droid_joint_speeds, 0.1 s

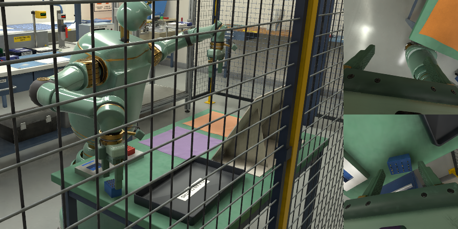R joints 113 80 -97 78 126 -109 -28, 490 -583 49, 0 0 -100, 88 -48 0, 74. L joints 163 80 -126 119 155 -129 85, 414 392 176, 0 0 -100, 0 -100 0, 110. Torso joints 178. Base. Camera 1129 -1452 615, -43 84 -32, 88 47 3

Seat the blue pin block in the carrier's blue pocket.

[-0.13, -0.03, -0.03, -0.02, -0.08, 0.18, -0.10, 0.34, 0.00, 0.00, 0.00, 0.00, 0.00, 0.00, -0.01, 0.00, 0.000, 0.000, 0.000, 0.00]
